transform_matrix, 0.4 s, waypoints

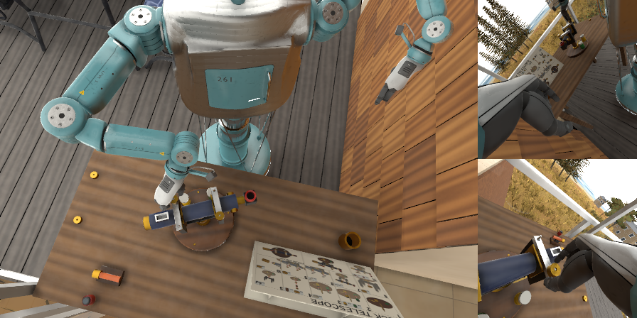R 437 -226 235, 0 0 -100, 67 -75 0, 23, tips 15 21 124, 15 73 126, 7 44 73. L 172 460 305, 0 0 -100, -77 64 0, 33, tips 15 -14 124, 15 -80 125, 6 -44 74. Base. Camera 645 -72 1122, -34 6 -94, 10 99 2
right matrix: 0.746 0.666 -0.003 0.437 0.666 -0.746 0.003 -0.226 0.000 -0.005 -1.000 0.235; gripper: 0.023; thumb: 0.015 0.021 0.124; index: 0.015 0.073 0.126; middle: 0.007 0.044 0.073
left matrix: -0.638 -0.770 0.002 0.172 -0.770 0.638 -0.002 0.460 0.000 -0.003 -1.000 0.305; gripper: 0.033; thumb: 0.015 -0.014 0.124; index: 0.015 -0.080 0.125; middle: 0.006 -0.044 0.074
base: 0.000 0.000 0.000

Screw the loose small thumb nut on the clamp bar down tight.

right matrix: 0.006 1.000 -0.003 0.436 1.000 -0.006 0.000 -0.226 0.000 -0.003 -1.000 0.235; gripper: 0.024; middle: 0.006 0.044 0.073
left matrix: -0.638 -0.770 0.004 0.172 -0.770 0.638 -0.002 0.460 -0.001 -0.005 -1.000 0.304; index: 0.016 -0.080 0.125
